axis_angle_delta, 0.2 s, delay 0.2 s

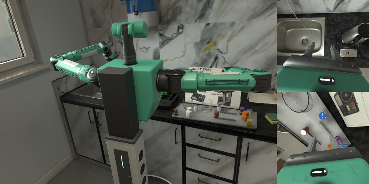R 488 -501 118, 0 0 -100, 83 -55 0, 46. L 581 431 345, 59 -1 -81, -22 -96 -15, 56. Base. Camera -943 -517 804, 83 40 -39, 40 -91 -10

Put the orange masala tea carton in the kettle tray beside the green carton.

right position: -3.8 -9.5 -0.3; rotation: 0.03 0.01 -1.00 5.3
left position: 0.0 0.0 0.0
base: 0.0 0.0 0.0
